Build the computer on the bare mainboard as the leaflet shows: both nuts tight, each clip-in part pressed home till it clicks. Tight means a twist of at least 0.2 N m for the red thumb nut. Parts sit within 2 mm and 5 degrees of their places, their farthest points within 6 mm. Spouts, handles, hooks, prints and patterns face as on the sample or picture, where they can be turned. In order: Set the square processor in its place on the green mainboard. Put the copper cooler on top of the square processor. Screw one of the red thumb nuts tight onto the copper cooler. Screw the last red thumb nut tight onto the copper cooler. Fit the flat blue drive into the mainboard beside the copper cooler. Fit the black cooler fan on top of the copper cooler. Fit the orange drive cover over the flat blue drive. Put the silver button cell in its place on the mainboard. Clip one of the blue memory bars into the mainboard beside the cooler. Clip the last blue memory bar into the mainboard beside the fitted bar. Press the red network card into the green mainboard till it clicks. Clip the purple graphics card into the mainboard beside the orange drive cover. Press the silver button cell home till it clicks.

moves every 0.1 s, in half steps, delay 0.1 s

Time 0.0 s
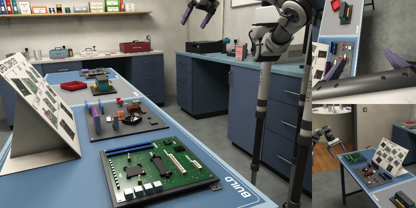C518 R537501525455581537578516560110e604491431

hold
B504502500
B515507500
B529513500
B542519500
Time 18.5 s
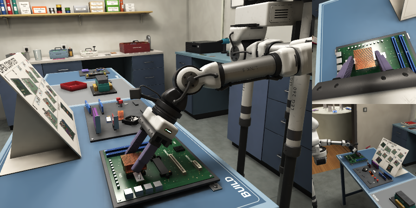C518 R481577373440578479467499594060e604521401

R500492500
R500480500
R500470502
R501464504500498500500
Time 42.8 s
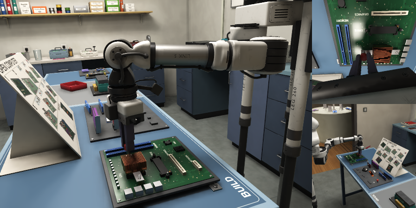C518 R478573385500600500545500411016e567521401

hold
hold
R502500502500500500510
R502500502500500500508
hold
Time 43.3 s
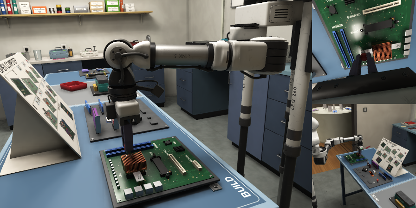C518 R478573385500600500534500406016e567521401

hold
R500500500500490500500
R500500498500450500500
R500500498500406500500
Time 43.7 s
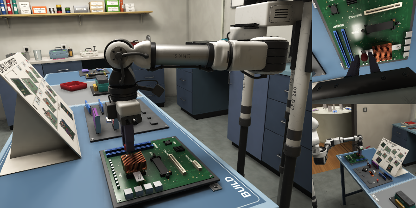C518 R478573385500600500541500409024e567521401

R500500500500384500500
R500500500500380500500
R500500500500380500500
R500500500500380500500
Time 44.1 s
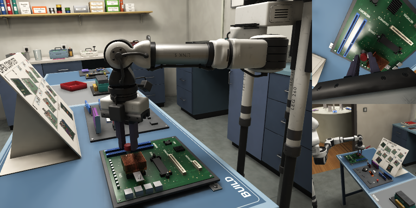C518 R478573385500600499596500471024e567520401

R498500500500380500500
R498500500500380500500e498504500
R500500500500380500500
R500500500500380500500
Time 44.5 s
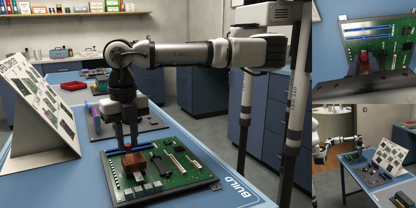C518 R478573385500600500583500556024e567519401

R500500500500380500500
R500500500500380500500
R500500500500380500500
R500500500500380500500
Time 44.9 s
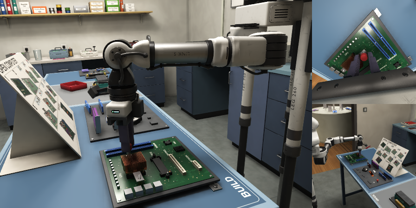C518 R478573385500600500507500600024e567518401

R500500502500380500500
R500500500498380500500
R500500500498380500500
R500500500500380500500
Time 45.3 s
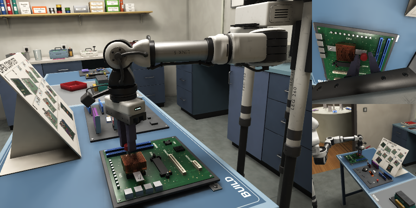C518 R478573385500600500427500568024e567516401

R500498500500380500500
R500500500500380500500
R500500500500380500500
R500500500500380500500
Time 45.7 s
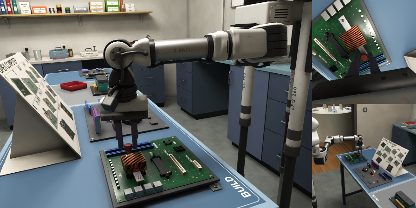C518 R478573385500600500401500485024e567514402

R500500500500380500500
R500500500500380500500
R500500500500380500500
R500500500500390500476
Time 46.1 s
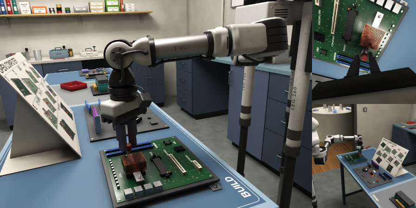C518 R478573385500600500450500413024e567511402

R500498500500430500500e500500500
hold
R500500500500496500500
hold
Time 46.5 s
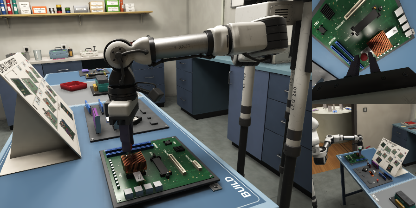C518 R478573385500600500490500401018e567510403

hold
R500500500500508500500
R500500500500550500500
R500500500500594500500
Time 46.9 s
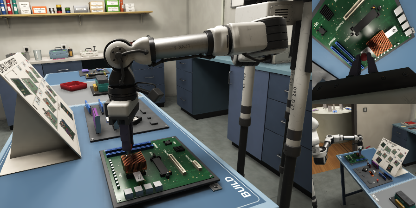C518 R478573385500600500483500401017e567510403

R500500500500616500500
R500500500500620500500
R500500502500620500500
R500500502500620500500
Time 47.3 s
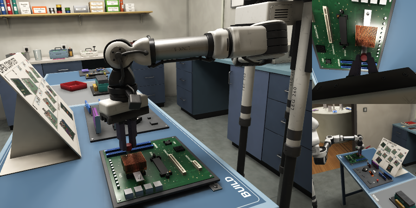C518 R478573385500600500415500448017e567512402

R500500502500620500500
R500500502500620500500
R500502502500620500500
R500502502500620500500
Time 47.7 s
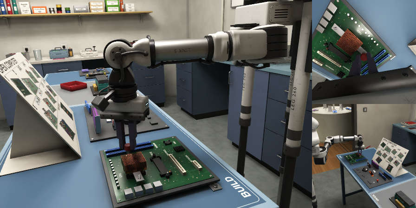C518 R478573385500600500406500534017e567514402

R500502502500620500500
R500502502500620500500
R502502502500620500500
R502502502500620500500
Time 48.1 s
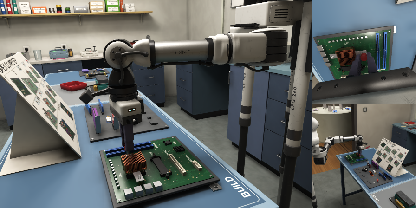C518 R478573385500600500467500595017e567516401

R502502502500620500500
R502502500500620500500
R502502500500620500500
R502502500500620500500
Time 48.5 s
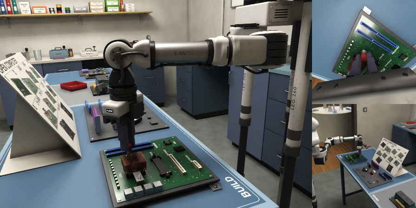C518 R478573385500600500554500584017e567518401

R500502500500620500500
R500502500500620500500e498516498
R500502500500620500500
R502502500500620500500
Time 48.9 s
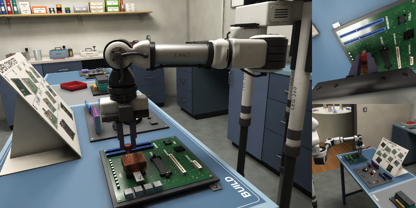C518 R478573385500600500599500511017e567520401

R502502500500620500500
R500502500500620500500
R500502500500620500500
R500502500500612500500
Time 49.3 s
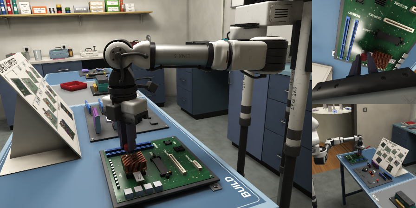C518 R478573385500600500571500429017e567521401

R500502500500572500500
hold
R500502500500504500500
hold
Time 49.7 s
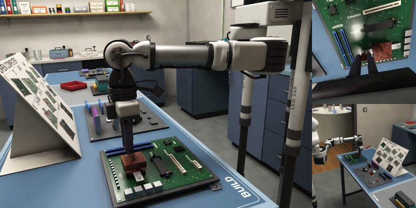C518 R478573385500600500534500406017e567521401

R500502500500500500510
R500502500500500500507
hold
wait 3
R500498500500492500500
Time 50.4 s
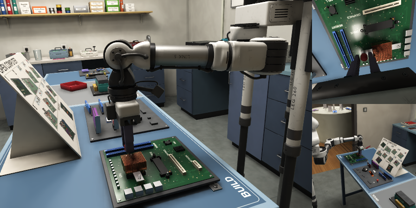C518 R478574385500600500534500406024e567521401

R500498500500450500500
R500500500500406500500
R500500500500386500500
R500500500500382500500
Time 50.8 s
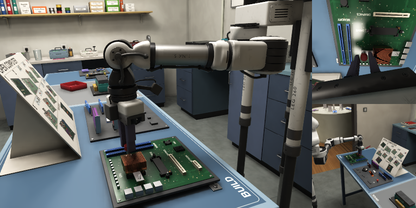C518 R478573385500600500565500424024e567521401

R500500500500382500500
R500500500500382500500
R500500500500380500500
R500500500500380500500e500502500
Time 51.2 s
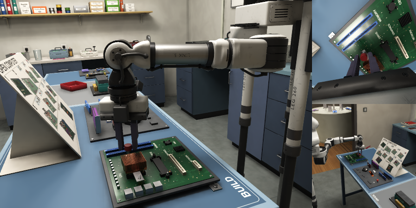C518 R478573385500600500600500502024e567520401

R500500500500382500500
R500500500500382500500
R500500500500382500500
R500500500500382500500
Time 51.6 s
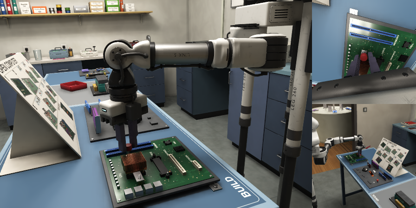C518 R478573385500600500561500579024e567519401

R500500500500382500500
R500498500500382500500
R500500500500380500500
R500500500500380500500
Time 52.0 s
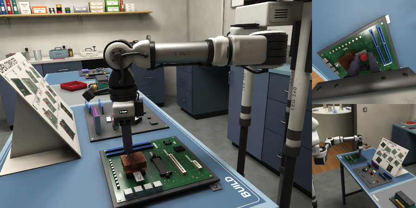C518 R478573385500600500467500595024e567517401

R500500500500382500500
R500500500500382500500
R500500500500382500500
R500500500500382500500
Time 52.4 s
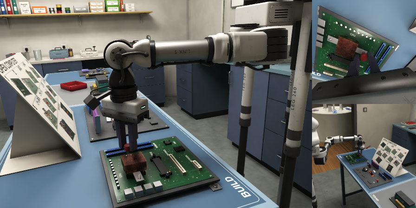C518 R478573385500600500410500544024e567515402

R500500500500382500500e498494500
R500500500500382500500
R500504500500380500500
R500508500500388498476
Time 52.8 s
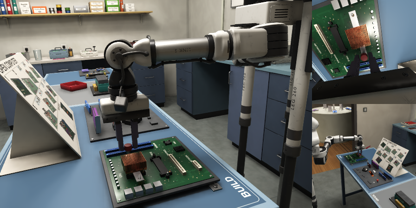C518 R478573385499600500409500459024e567513402

R500508500500430500500
R498504500500476500500
hold
hold
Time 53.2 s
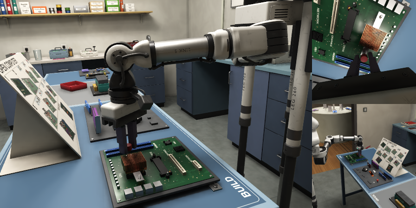C518 R478575385500600500443500418020e567512402

R500500500
R500500500500508500500
R500500500500548500500
R500500500500594500500
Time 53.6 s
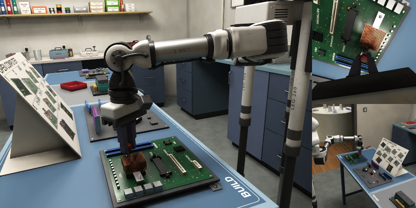C518 R478575385500600500437500422018e567513402

R500500500500614500500
R500500500500618500500
R500500500500618500500
R500500500500618500500
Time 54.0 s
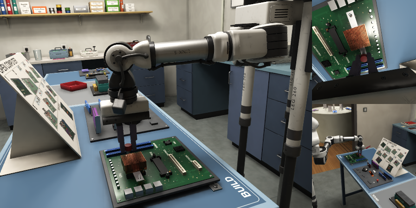C518 R478575385500600500401500484018e567514402

R500500500500618500500
R500500500500620500500
R500500500500620500500e500516498
R500500500500618500500
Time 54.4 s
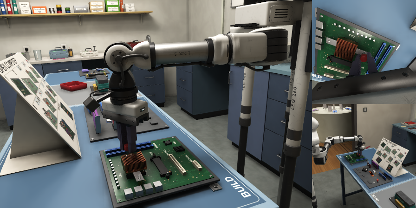C518 R478575385500600500425500566018e567516401

R500500500500618500500
R500500500500618500500
R500500500500620500500
R500500500500620500500
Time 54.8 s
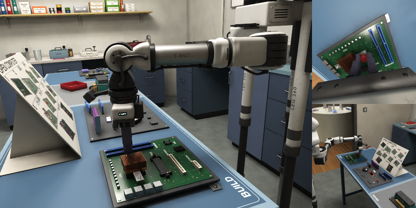C518 R478575385500600500503500600018e567519401

R500500500500620500500
R500500500500622500500
R500500500500622500500
R500500500500622500500
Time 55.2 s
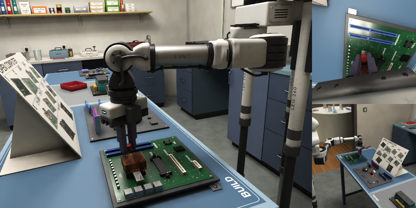C518 R478575385500600500585500552018e567520401

R500500502500624500500
R500502502500624500500
R502502502500624500500
R502502500500624500500
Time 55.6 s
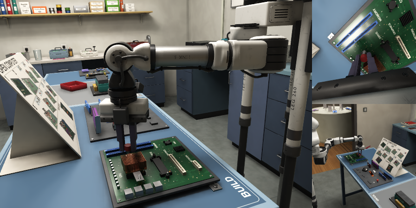C518 R478575385500600500598500478018e567520401

R500502500500622500500
R500502500500614500500
R500500500500574500500
R500500500500532500500
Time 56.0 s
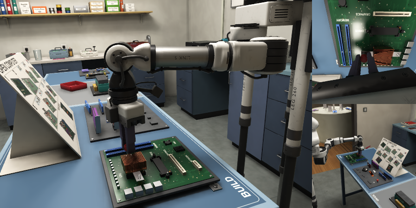C518 R478575385500600500547500412018e567521401

hold
hold
R500500500500502500510
R500500500500502500507
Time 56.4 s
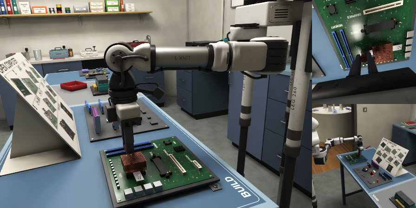C518 R478575385500600500536500407017e567521401

hold
hold
hold
hold
R500498500
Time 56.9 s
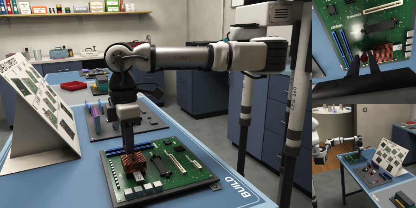C518 R478575385500600500535500406024e567521401

R500488500
R498474500
R497462508500496500500
R495458523500488500511e496486502
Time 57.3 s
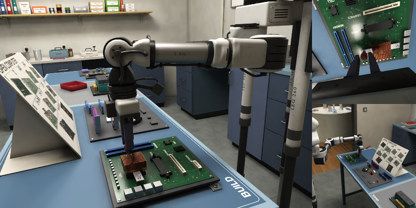C518 R478571385500600500535500406024e567520401

R487472556500470500500
R477488592500450500500
R472498614500438500500
R471502623500432500500
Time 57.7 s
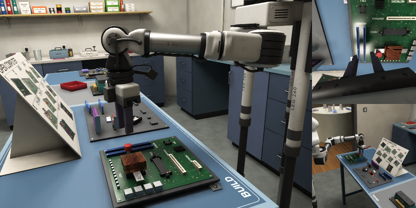C518 R474566404500600499564500423035e564517402

R472506627502430500500
R472506627502430500500
R470504627500430500500
R470502627500430500500
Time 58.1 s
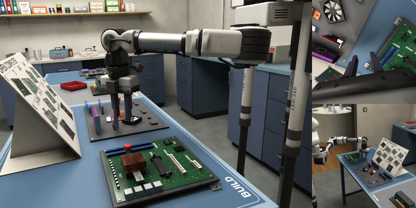C518 R469567428500600500591500459035e558515404

R470504627502430500500
R472506627502430500500
R472508627500430500500
R470508627500430500500
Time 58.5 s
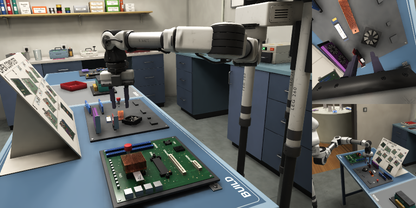C518 R463568455501600500599499510035e544512411

R470508627500430502500
R472508627500430502500
R472506627502430502500
R472506627502430500500
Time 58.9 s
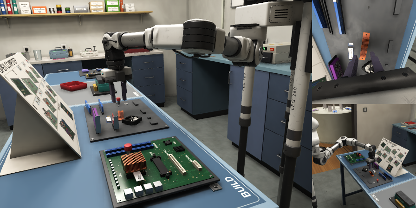C518 R457570483500600500581500558035e528509422

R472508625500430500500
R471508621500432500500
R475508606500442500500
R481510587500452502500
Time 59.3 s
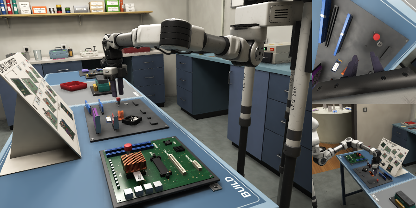C518 R451572509501600500543500590035e513507440

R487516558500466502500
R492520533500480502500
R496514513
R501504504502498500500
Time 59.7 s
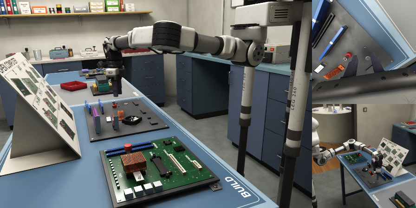C518 R449575521500600500522500598035e506508451

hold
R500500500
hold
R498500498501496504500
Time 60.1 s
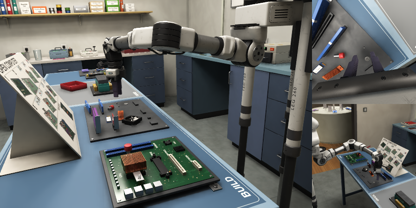C518 R449575521500600500522500598035e506509451

R498500496502484512500
R495502493501468520500
R490504487501454526500
R490504485500448530500e516480482
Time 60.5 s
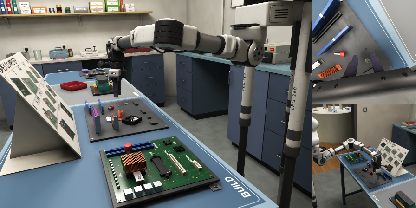C518 R448576520489599500505500600035e508507448

R490502481496446533500e513474492
R492502481492446533500e505472507
R494502481488446532500e496480519
R494502481486444530500e485504524
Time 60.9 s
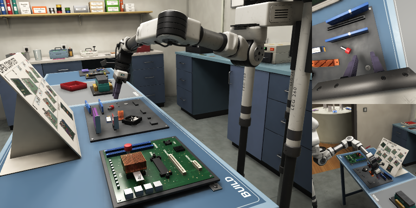C518 R446576516468594488465500594035e510502447

R495502478481444529500e479506537
R497502476479444527500
R499500478477444525500
R501500478475446523500
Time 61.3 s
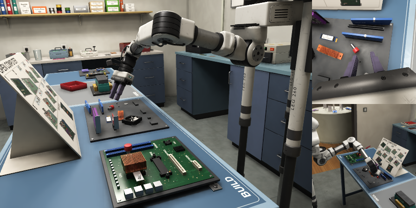C518 R445577510460581456427500568035e505501458

R503502477472446520500e473506576
R503506479473452513500e477510571
R504512487481466508500e481516557
R503516492489480505500
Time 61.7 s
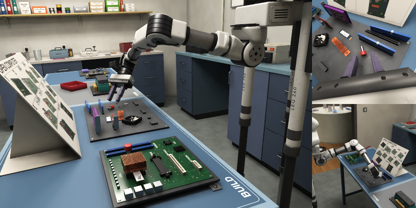C518 R445578506470567433409500542035e501503470

R501512496
R502504498498498500500
hold
R500500502
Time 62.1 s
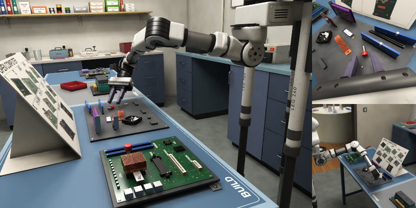C518 R446579505473564428407500536035e499505474

hold
hold
hold
R500500502
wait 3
R497504494
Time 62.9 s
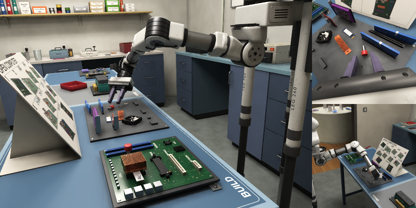C518 R446579506473564429407500536035e499505474

R495508491
R492512487
R494514485
R494514483
